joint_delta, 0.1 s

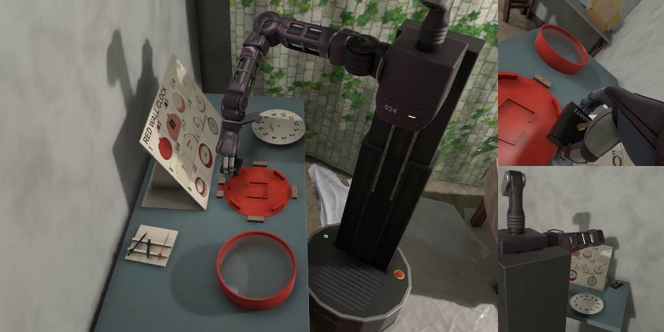R joints 80 94 -111 105 92 -24 -14, 385 -406 117, -1 0 -100, 94 34 -1, 55, tips 13 5 105, 20 73 105, 6 73 105, -8 36 47, -19 35 43. Torso joints 826. Base. Camera 1151 167 1092, -58 -39 -72, -56 83 1

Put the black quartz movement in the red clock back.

R497473489450763451117486t500513499i499493500m499493499r500501500l501500501 B500500500
